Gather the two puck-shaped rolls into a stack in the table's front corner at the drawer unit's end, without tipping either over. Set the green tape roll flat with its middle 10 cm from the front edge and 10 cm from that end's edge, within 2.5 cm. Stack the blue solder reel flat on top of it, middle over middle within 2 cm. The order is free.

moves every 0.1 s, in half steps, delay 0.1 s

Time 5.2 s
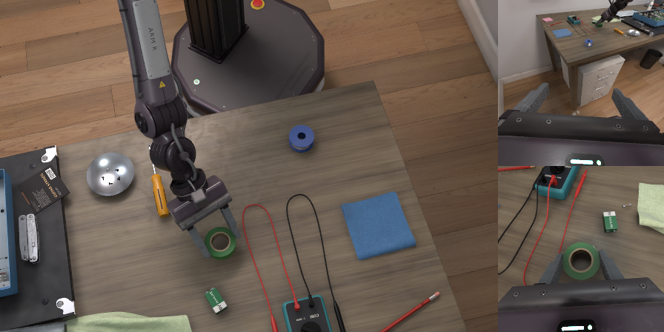C563 R477792354537575445417500444059e443687447 L564752534475547415405504530110e570688662

R523470525
R539462545
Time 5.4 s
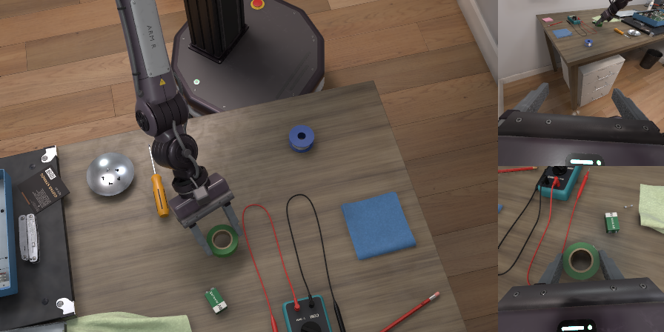C563 R480790356537575445417500444059e441682446 L564752534475547415405504530110e570688662

R555464563500498500500
R567474574500496500500
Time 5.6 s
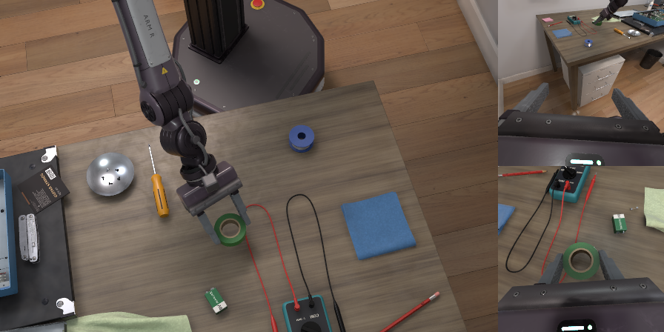C563 R486786363537575445417500444059e437676446 L564752534475547415405504530110e570688662

R573486579
R573494579498496499500
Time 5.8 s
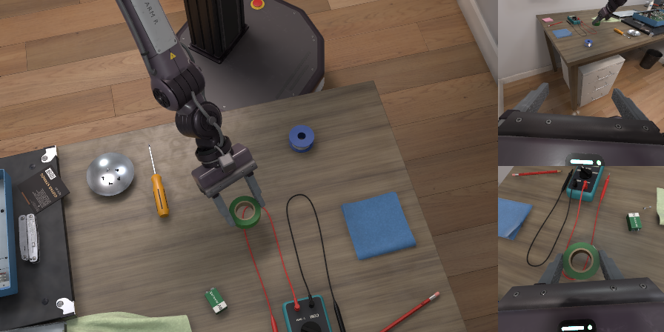C563 R494784371538575446418500443059e436673445 L564752534475547415405504530110e570688662

R573498579498494499500
R573498579
